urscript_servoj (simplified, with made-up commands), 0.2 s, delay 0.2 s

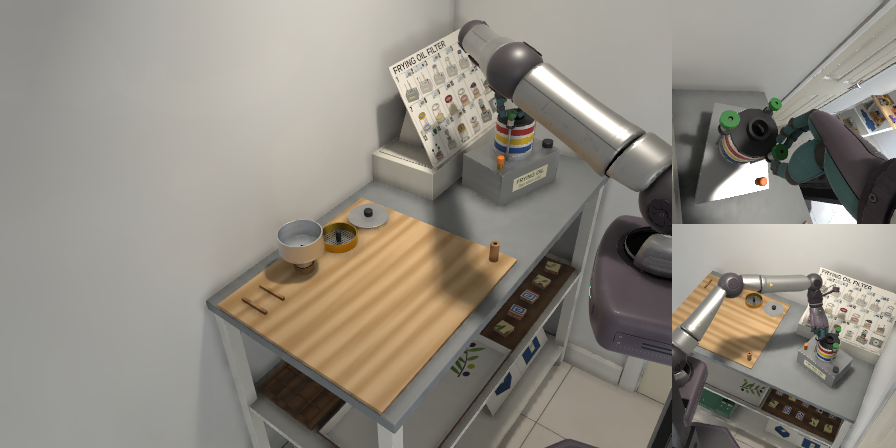R joints 28 70 -56 46 14 82 93, 407 -536 1111, 0 0 -100, -89 -46 0, 26, tips 16 25 125, 24 67 125, 7 66 125, -10 41 56, -22 42 51. Torso joints 836. Base. Camera 198 853 1769, 39 -71 -59, -90 -42 -8
servoj([0.4894, 1.2224, -0.9719, 0.8017, 0.2520, 1.4277, 1.6223])
rq_move(186)
set_thumb([0.016, 0.025, 0.125])
set_index([0.024, 0.067, 0.125])
set_middle([0.007, 0.066, 0.125])
set_ring([-0.010, 0.041, 0.056])
set_little([-0.022, 0.042, 0.051])
set_torso([0.836])
set_base([0.000, 0.000, 0.0000])

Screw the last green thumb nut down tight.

servoj([0.4402, 0.9076, -0.7538, 1.3391, 0.1507, 0.6049, 0.7926])
rq_move(175)
set_thumb([0.015, 0.024, 0.125])
set_index([0.024, 0.069, 0.125])
set_middle([0.007, 0.069, 0.125])
set_ring([-0.010, 0.040, 0.060])
set_little([-0.021, 0.040, 0.056])
set_base([0.000, 0.000, -0.0003])
